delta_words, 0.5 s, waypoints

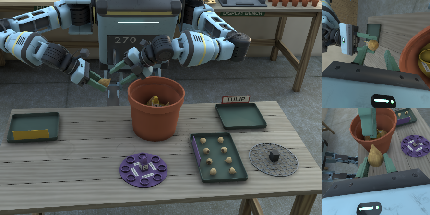R -180 803 1272, 79 60 11, 14 0 -99, 41. L -120 766 1278, -77 63 6, 64 77 3, 50. Base. Camera 1780, 3 58 82, 100 -5 0

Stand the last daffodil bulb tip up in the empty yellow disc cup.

R right 3 down 1 away 1 cw 1 tipright 1 close 3 L left 9 down 2 tipaway 3 ccw 2 tipleft 2 B500500500
